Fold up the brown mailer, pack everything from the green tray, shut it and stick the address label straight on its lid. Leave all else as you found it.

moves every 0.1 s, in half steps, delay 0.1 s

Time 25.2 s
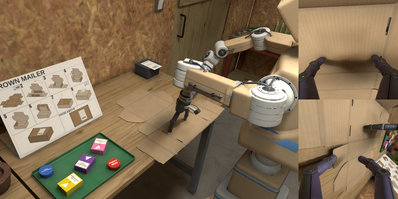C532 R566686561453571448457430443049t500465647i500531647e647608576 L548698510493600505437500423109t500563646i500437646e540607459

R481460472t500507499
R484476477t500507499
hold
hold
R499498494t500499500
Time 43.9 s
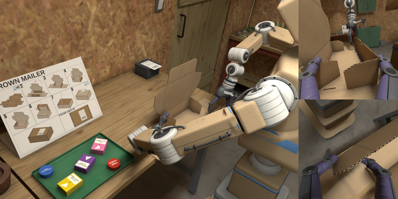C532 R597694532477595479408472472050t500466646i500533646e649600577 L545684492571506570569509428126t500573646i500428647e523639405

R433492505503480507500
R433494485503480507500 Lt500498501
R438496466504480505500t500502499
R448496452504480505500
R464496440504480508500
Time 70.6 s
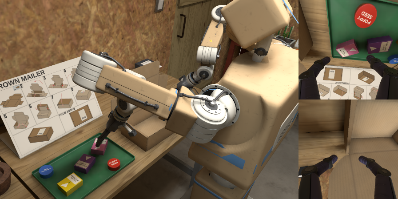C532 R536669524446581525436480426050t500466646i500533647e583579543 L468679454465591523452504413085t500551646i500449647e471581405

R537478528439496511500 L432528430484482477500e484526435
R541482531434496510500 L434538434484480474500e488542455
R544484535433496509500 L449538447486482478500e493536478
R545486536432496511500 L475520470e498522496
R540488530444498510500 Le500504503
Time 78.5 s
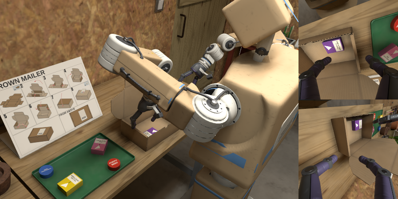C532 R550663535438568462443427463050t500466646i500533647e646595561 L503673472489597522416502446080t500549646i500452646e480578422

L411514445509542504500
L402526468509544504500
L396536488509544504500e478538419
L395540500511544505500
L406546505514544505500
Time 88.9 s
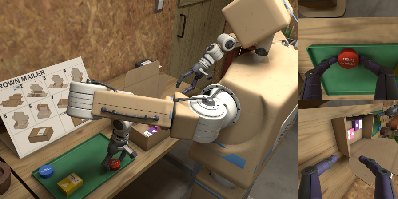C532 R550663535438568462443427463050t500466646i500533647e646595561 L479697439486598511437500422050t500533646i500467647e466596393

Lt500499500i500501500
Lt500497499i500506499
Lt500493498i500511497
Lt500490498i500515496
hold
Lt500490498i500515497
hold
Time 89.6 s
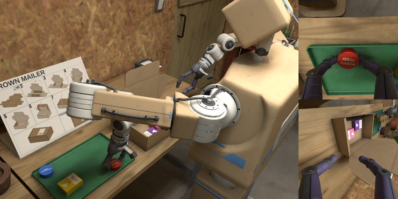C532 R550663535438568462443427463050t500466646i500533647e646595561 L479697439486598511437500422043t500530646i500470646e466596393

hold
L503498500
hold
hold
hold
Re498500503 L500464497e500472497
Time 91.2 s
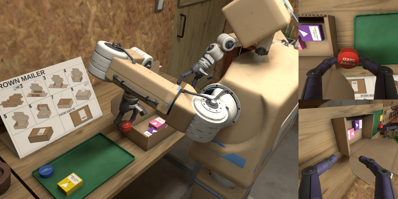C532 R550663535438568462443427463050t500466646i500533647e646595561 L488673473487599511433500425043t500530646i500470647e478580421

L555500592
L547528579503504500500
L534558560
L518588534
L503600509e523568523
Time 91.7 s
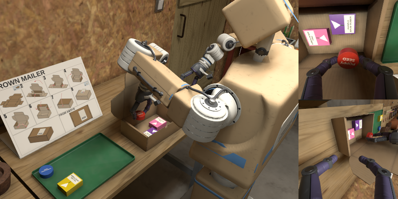C532 R550663535438568462443427463050t500466646i500533647e646595561 L502679497488599511431500427043t500530646i500470647e496588442

L497578498
L496544495
L497518493
hold
hold
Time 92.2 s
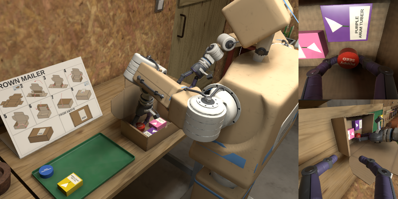C532 R550663535438568462443427463050t500466646i500533647e646595561 L502697499487598512431500428043t500530646i500470647e499599445

L500498497
hold
Lt500492498i500511497
L501496496t500497499i500504499
L501492496t500501500i500499500
L500490497t500503500i500497500
L500490497t500505500i500495500
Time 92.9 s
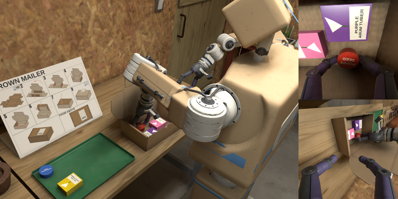C532 R550663535438568462443427463050t500466646i500533647e646595561 L502696499487598512431500428046t500532646i500469647e499599445

L501478496t500510500i500490500
L501460496t500508500i500492500
L501428496t500505500i500495500
L497400491t500501500i500499500
L475408466
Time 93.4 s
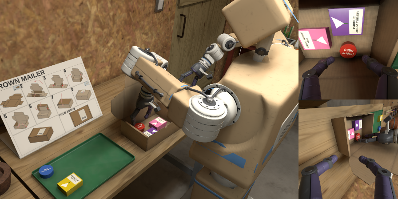C532 R550663535438568462443427463050t500466646i500533647e646595561 L502684498487598513431500428064t500541646i500460647e497593444

L449436440498502499500
L430470422498508499500e434466430
L421490413498516499500
L417500413498520499500
L417504416498520499500
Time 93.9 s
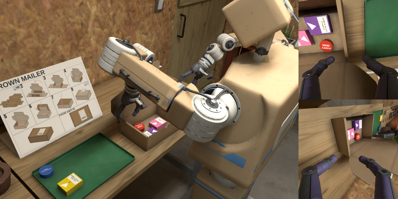C532 R550663535438568462443427463050t500466646i500533647e646595561 L485673481488598514425500434064t500541646i500460647e482580426

L414510418500520500500
L411512421500520500500e464504419
L409514424499520502500e474502428
L406514425499520502500
L406516425500520500500
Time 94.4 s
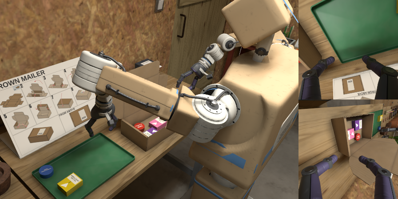C532 R550663535438568462443427463050t500466646i500533647e647595561 L461677459491598515414500450064t500541646i500460647e470581402

L409516427500520500500e485526441
L406516425499520502500e486540446
L408516426499520502500e490538459
L409516424500520500500e494532474
L411518428499520502500
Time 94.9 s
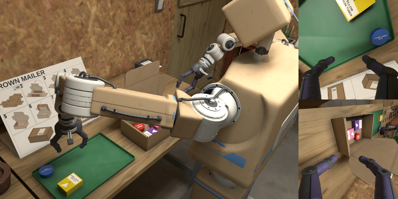C532 R550663534438568462443427463050t500466646i500533647e646594561 L435682439495598517406501467064t500541646i500460647e466588386

L418528433500520503500
L428534442500520503500e499548529
L456522465
L490506490499504502500
hold
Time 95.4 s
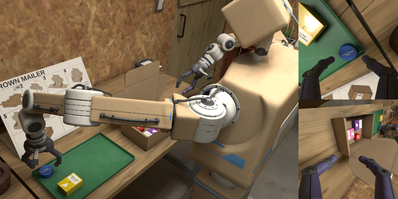C532 R549663534438568462443427462050t500466646i500533647e647595561 L418689424498598517402501481064t500541646i500460647e466598388

hold
hold
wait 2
L504496501
hold
hold
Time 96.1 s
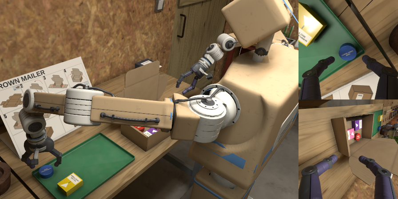C532 R550663534438568462443427463050t500466646i500533647e647595561 L418689425497599517402500482064t500541646i500460647e466598388

hold
L504512498t500495500i500505500
L506528499
L504534501t500495500i500505500
L503532500t500495500i500505500
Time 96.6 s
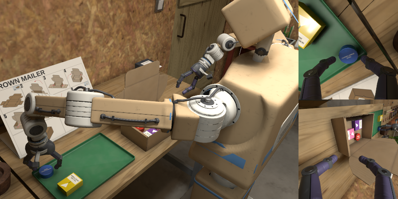C532 R550663534438568462443427463050t500466646i500533647e647595561 L418693425497599517402500482056t500537646i500464647e466600389

L502518497t500495500i500505500
Lt500495500i500505500
Lt500495500i500505500
Lt500495500i500505500
Lt500497499i500505499
Lt500494498i500511497
Lt500491498i500516496
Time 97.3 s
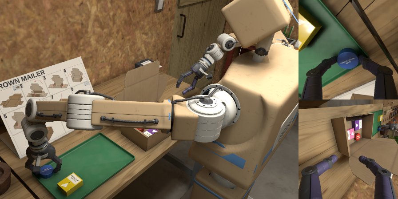C532 R550663534438568462443427463050t500466646i500533647e647595561 L418697425497599517402500482045t500531646i500469647e466603390

Lt500491498i500515496
L503492500t500490498
L503464500
L510438502500498500500
L542436517500490500500
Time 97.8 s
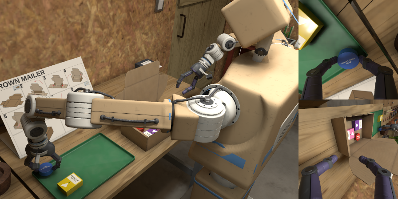C532 R550663534438568462443427463050t500466646i500533647e647595561 L418692425497598517402500481043t500530646i500470646e466601389

L574448534500484500500
L594462546500482500500
L603474552501480498500
L608480556501480498500e500488507
L609482557500480497500
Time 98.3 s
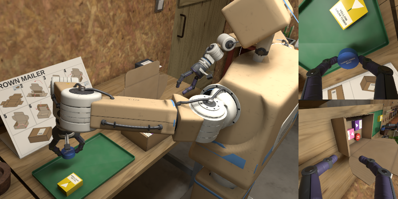C532 R550663534438568462443427463050t500466646i500533647e647595561 L440681437493598517406499466043t500530646i500470646e466593379

L608480556500480497500
L609480557500480497500
L604482553500480497500
L608482556500480497500e512488581
L608480556501480498500e522474594
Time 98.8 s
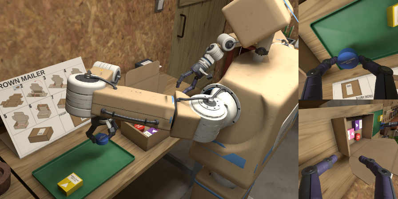C532 R550663534438568462443427463050t500466646i500533647e646595561 L468676453491598515414500448043t500530646i500470646e466591391

L604480561501480498500e532468601
L589486575501480498500e549464612
L570490588500480500500e557478611
L559492600500478500500e569496611
L551496602501480498500e577496600
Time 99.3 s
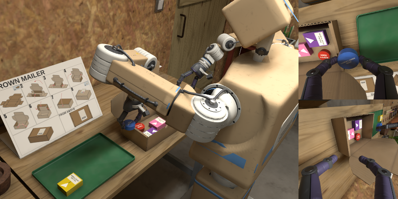C532 R550663535438568462443427463050t500466646i500533647e646595561 L492673475487598513426499433043t500530646i500470646e477583420

L547504604e582498589
L543518596
L525558562503500500500
L508590527
L498576503
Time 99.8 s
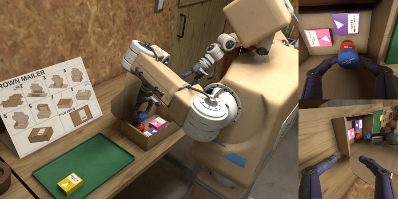C532 R550663535438568462443427463050t500466646i500533647e646595561 L503682498488599511431500427043t500530646i500470646e497588442

L498546496
L498518496502500501500
L501504496
hold
hold
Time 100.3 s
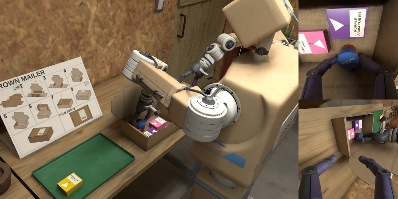C532 R550663535438568462443427463050t500466646i500533647e646595561 L502691498487598512431500428043t500530646i500470646e498596444

hold
hold
L498498496
L497498493
hold
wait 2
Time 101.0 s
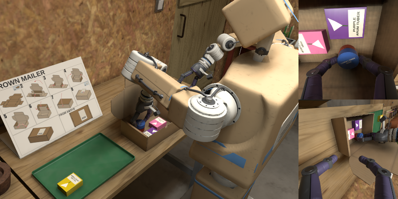C532 R550663535438568462443427463050t500466646i500533647e646595561 L502692498487598512431500428043t500530646i500470646e498596444

L500494497t500494499i500509499
L500492497t500499500i500502500
L500492497t500502500i500498500
L501490496t500504500i500497500
L501478496t500508500i500492500
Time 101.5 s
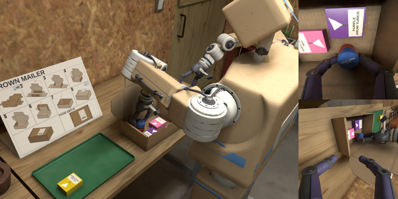C532 R550663535438568462443427463050t500466646i500533647e646595561 L502691498487598512431500428047t500532646i500469647e498596444

L499460494t500511500i500489500
L495428489t500508500i500491500
L486408478
L458430449500504500500
L432470423500512500500
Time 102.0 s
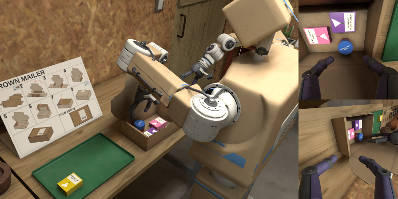C532 R550663535438568462443427463050t500466646i500533647e646595561 L499674495487598513431500428067t500542646i500458647e494586440

L418492411504530498500
L416500407507546500500
L421506403509552501500e432494374
L429510402508552499500
L433512397508554499500
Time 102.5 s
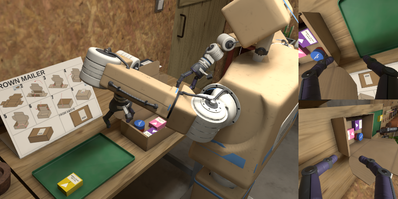C532 R550663534438568462443427463050t500466646i500533647e646595561 L478674470493597522410503457068t500543646i500458647e473582411

L435516394510556500500
L438518393510554500500
L438520393509554501500
L439518399509554501500
L439518399509554501500e510534426
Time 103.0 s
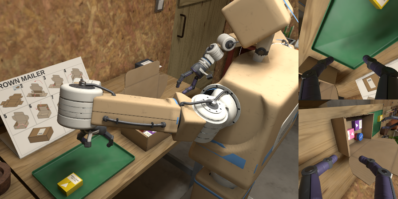C532 R550663534438568462443427463050t500466646i500533647e647595561 L461679442507595531400505508068t500543646i500458647e467587374

L439518399510554502500
L440520397509554501500
L444528405509554501500e498526503
R503498500 L453538421509550501500e492532529
L475526456506530502500
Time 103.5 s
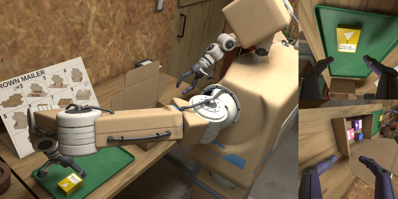C532 R550663534438568462443427462050t500466646i500533647e647595561 L445686414524591533417502556068t500543646i500458647e469594362

L492506487500510503500
hold
hold
L503496500
hold
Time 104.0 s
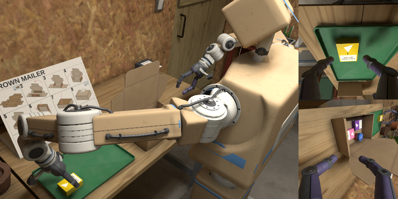C532 R550663534438568462443427462050t500466646i500533647e647595561 L442689411526591532422500563068t500543646i500458647e468597365

L504496501
L506496502
hold
hold
hold
L503512502t500495500i500505500
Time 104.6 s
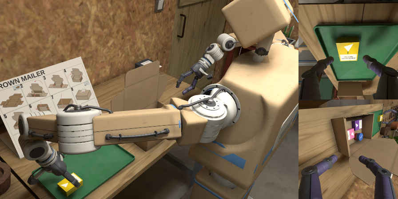C532 R550663534438568462443427462050t500466646i500533647e647595561 L443689411526591532422500563068t500543646i500458647e468596364

L504528505
L505534503t500495500i500505500
L504530501t500495500i500505500
L503516500t500495500i500505500
Lt500495500i500505500
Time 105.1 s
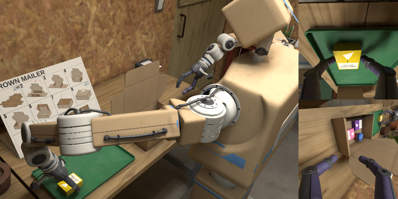C532 R550663534438568462443427462050t500466646i500533647e647595561 L443696412526591532422500563055t500536646i500464647e468600367

Lt500495500i500505500
Lt500495500i500505500
Lt500498499i500504499
Lt500495499i500510498
Lt500491497i500515496
Lt500490498
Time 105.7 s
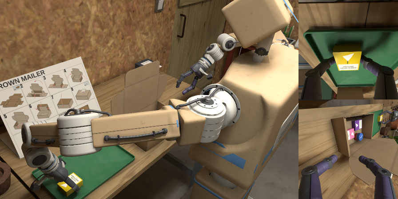C532 R550663534438568462443427462050t500466646i500533647e647595561 L443697412526591532422500563048t500532646i500467647e468601367

L501492498t500489498i500515497
L501466498
L507440505
L529432535500502500500
L553440567
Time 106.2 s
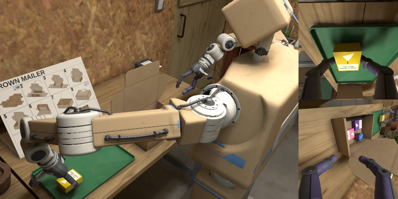C532 R550663534438568462443427462050t500466646i500533647e647595561 L443690412525591532422500563046t500531646i500468646e468597364

L567454586498504499500
L573466595
L578468598501502498500
L578470598501502498500
L577472595501504498500e491490565
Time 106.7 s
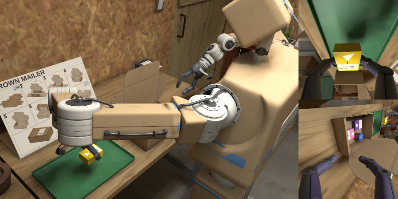C532 R550663534438568462443427463050t500466646i500533647e646595561 L460678436526592531424500565046t500531646i500468647e467593369

L581472598e493486573
L581480593502502501500e498492577
L587488592
L588494591501502498500
L587494588501504498500
